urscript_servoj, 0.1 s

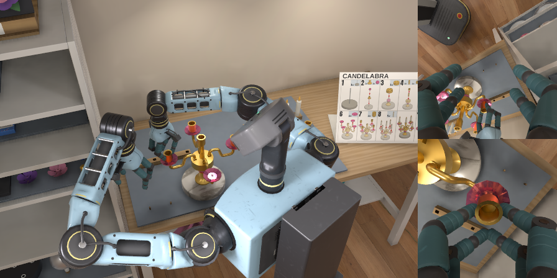R joints 102 2 -98 58 104 -91 -43, 540 11 215, 0 -2 -100, -13 99 -2, 23, tips 19 -18 130, 19 21 131, -19 5 126, -19 -5 126. L joints 125 62 -90 115 -61 104 93, 383 221 359, 6 -9 -99, 81 58 -1, 65, tips 18 40 131, 19 -41 131, -19 -40 131, -19 40 131. Torso joints 647. Base. Camera -411 583 1285, 57 -46 -68, -65 -76 -3
servoj([1.7870, 0.0358, -1.7167, 1.0062, 1.8158, -1.5876, -0.7509]) # right
rq_move(203) # right
set_thumb([0.019, -0.018, 0.130]) # right
set_index([0.019, 0.021, 0.131]) # right
set_middle([-0.019, 0.005, 0.126]) # right
set_ring([-0.019, -0.005, 0.126]) # right
servoj([2.1822, 1.0819, -1.5783, 2.0037, -1.0708, 1.8115, 1.6317]) # left
rq_move(107) # left
set_thumb([0.018, 0.040, 0.131]) # left
set_index([0.019, -0.041, 0.131]) # left
set_middle([-0.019, -0.040, 0.131]) # left
set_ring([-0.019, 0.040, 0.131]) # left
set_torso([0.647])
set_base([0.000, 0.000, 0.0000])

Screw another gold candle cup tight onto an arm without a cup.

servoj([1.8094, 0.0690, -1.7492, 1.0485, 1.8491, -1.5676, -0.2585]) # right
rq_move(236) # right
set_thumb([0.019, 0.008, 0.117]) # right
set_index([0.019, -0.018, 0.109]) # right
set_middle([-0.019, -0.018, 0.111]) # right
set_ring([-0.019, 0.018, 0.111]) # right
servoj([2.1822, 1.0834, -1.5783, 2.0046, -1.0710, 1.8116, 1.6312]) # left
rq_move(106) # left
set_thumb([0.019, 0.041, 0.131]) # left
set_base([0.000, 0.000, 0.0003])
